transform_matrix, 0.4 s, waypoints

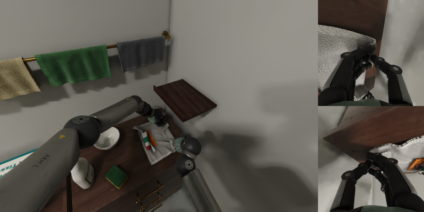R 533 -191 41, 58 -4 -81, -5 100 -8, 1, tips 0 -7 146, 23 -2 145, 0 12 149, -23 -2 145. L 712 -123 44, 22 -57 -79, 28 -74 61, 2, tips 0 8 144, 23 -4 145, 0 -12 147, -23 -4 144. Base. Head -8 42. Camera 138 -12 706, 73 -10 -67, -14 -99 0
right matrix: -0.811 -0.046 0.583 0.533 -0.083 0.996 -0.037 -0.191 -0.578 -0.079 -0.812 0.041; gripper: 0.001; thumb: 0.000 -0.007 0.146; index: 0.023 -0.002 0.145; middle: 0.000 0.012 0.149; ring: -0.023 -0.002 0.145
left matrix: 0.935 0.275 0.222 0.712 0.353 -0.744 -0.567 -0.123 0.009 0.608 -0.794 0.044; gripper: 0.002; thumb: 0.000 0.008 0.144; index: 0.023 -0.004 0.145; middle: 0.000 -0.012 0.147; ring: -0.023 -0.004 0.144
base: 0.000 0.000 0.000
head: -0.140 0.732

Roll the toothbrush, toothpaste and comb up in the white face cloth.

right matrix: -0.812 -0.046 0.582 0.533 -0.083 0.996 -0.037 -0.191 -0.578 -0.078 -0.812 0.040; gripper: 0.026; thumb: 0.000 -0.025 0.145; index: 0.023 0.018 0.146; middle: 0.000 0.024 0.147; ring: -0.023 0.018 0.146
left matrix: 0.936 0.275 0.221 0.712 0.353 -0.744 -0.567 -0.124 0.009 0.609 -0.793 0.044; gripper: 0.027; thumb: 0.000 0.026 0.145; index: 0.023 -0.024 0.147; middle: 0.000 -0.024 0.147; ring: -0.023 -0.023 0.147
